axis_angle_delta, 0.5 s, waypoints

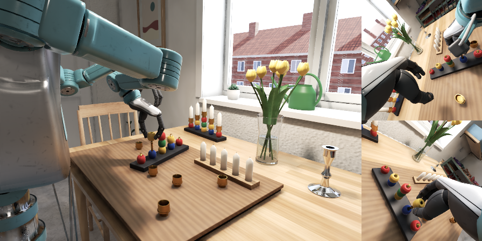R 436 3 133, 0 0 -100, 65 -76 0, 23, tips 15 28 124, 24 65 125, 7 66 126. L 519 161 214, 0 0 -100, -64 77 0, 52, tips 15 -13 124, 24 -81 126, 7 -80 125. Base. Camera 19 -706 374, 60 77 -23, 79 -62 0

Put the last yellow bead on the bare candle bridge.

right position: 0.1 -0.1 -2.7; gripper: 0.9; thumb: 0.0 0.2 0.0; index: 0.0 -0.1 0.0; middle: 0.0 -0.2 -0.1
left position: 0.0 0.0 0.0; gripper: 5.2; thumb: 0.0 -0.1 0.0; index: 0.0 0.0 0.0; middle: 0.0 0.0 0.0
base: 0.0 0.0 0.0
